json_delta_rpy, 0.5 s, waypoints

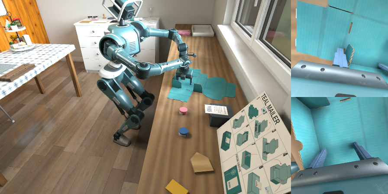R 530 -42 18, 1 38 -93, 100 -3 0, 85. L 506 115 20, 20 0 -98, -3 -100 -1, 0. Base. Camera 722 -1252 694, -33 76 -56, 93 37 -4

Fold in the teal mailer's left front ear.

{"right": {"position": {"x": -0.1, "y": -0.1, "z": -7.8}, "rotation": {"roll": -0.2, "pitch": 0.0, "yaw": 0.1}}, "left": {"position": {"x": -28.7, "y": -55.2, "z": -0.5}, "rotation": {"roll": 0.1, "pitch": 0.3, "yaw": 0.5}}, "base": {"forward": 0.1, "left": 0.1, "turn_left": 0.0}}
